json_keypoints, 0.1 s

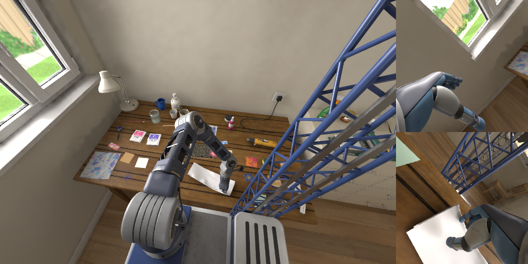R -29 -436 31, -2 -17 -99, 6 98 -17, 26, tips 13 13 105, 13 66 106, 5 37 63, -8 34 55. L 623 -100 595, 0 0 -100, -100 0 0, 81, tips 13 10 103, 18 -89 104, 3 -89 105, -11 -90 102. Camera 75 -77 964, 11 -63 -77, -99 -17 0
{"right": {"points": [-27.1, -415.7, 149.5, -30.5, -458.6, 35.2, -27.5, -413.6, 27.4], "thumb": [13.1, 12.8, 104.6], "index": [12.8, 66.1, 105.7], "middle": [5.4, 36.5, 62.7], "ring": [-8.4, 33.7, 55.1]}, "left": {"points": [623.2, -99.7, 715.4, 572.6, -99.6, 595.5, 673.2, -99.6, 595.3], "thumb": [12.6, 10.3, 103.3], "index": [17.8, -89.0, 104.3], "middle": [3.4, -89.5, 105.3], "ring": [-10.6, -90.1, 102.1]}}

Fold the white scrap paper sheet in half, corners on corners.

{"right": {"points": [-31.5, -416.1, 171.0, -34.8, -459.0, 56.7, -31.9, -413.9, 48.9], "thumb": [12.4, 12.1, 105.1], "index": [12.8, 65.5, 105.2], "middle": [5.3, 37.2, 62.3], "ring": [-8.4, 33.7, 55.0]}, "left": {"points": [623.1, -99.5, 715.6, 572.7, -99.4, 595.6, 673.3, -99.5, 595.5]}}
